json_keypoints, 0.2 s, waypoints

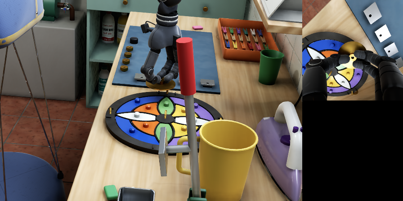R 692 -270 907, -1 1 -100, 53 85 0, 7, tips 0 -18 159, 15 12 162, -15 11 161. Base. Camera 869 -1579 1522, -14 88 -46, 98 19 7
{"arm": {"points": [692.9, -271.5, 1026.8, 684.2, -281.9, 906.8, 698.8, -258.7, 906.9], "thumb": [0.0, -18.5, 159.4], "index": [15.2, 12.3, 161.9], "middle": [-15.2, 10.6, 160.8]}, "base": [0.0, 0.0, 0.000]}

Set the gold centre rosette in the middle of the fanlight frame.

{"arm": {"points": [711.2, -331.5, 1023.0, 705.0, -339.9, 903.1, 715.6, -323.0, 903.0], "thumb": [0.0, -12.3, 155.9], "index": [15.2, 6.0, 158.1], "middle": [-15.2, 6.3, 158.2]}}
